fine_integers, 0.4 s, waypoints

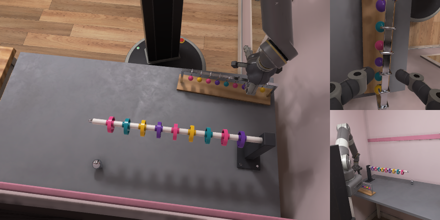R 551 231 928, -20 7 -98, -91 37 21, 34, tips 0 -30 176, 30 124 157, 0 28 178, -30 125 157. Base. Camera 957 -191 1784, -37 7 -92, 20 98 0
55106,23061,92750,16801,-24965,-2596,3416,0,-2964,17594,3034,12435,15691,0,2782,17771,-3034,12483,15691,0,0,0

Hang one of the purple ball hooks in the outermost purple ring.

55070,22955,92484,16813,-24989,-2576,3316,0,-2786,17600,3034,12523,15729,0,2648,17776,-3034,12478,15696,-25,0,-2
